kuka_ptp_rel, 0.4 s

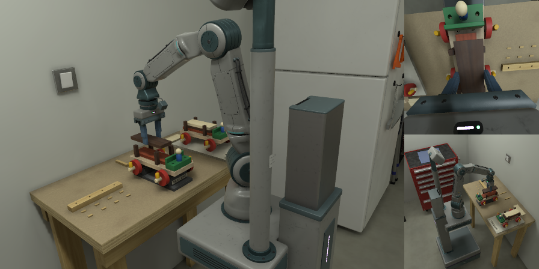R joints -45 6 -42 115 5 61 1, 451 39 161, 0 0 -100, 0 100 0, 55. Torso joints 457. Base. Camera -415 743 575, 62 -71 -35, -76 -64 -5

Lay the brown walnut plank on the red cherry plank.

PTP_REL {A1 0.39, A2 -0.27, A3 -0.14, A4 1.71, A5 -0.11, A6 -1.51, A7 -0.59}
GRIP(45.1)
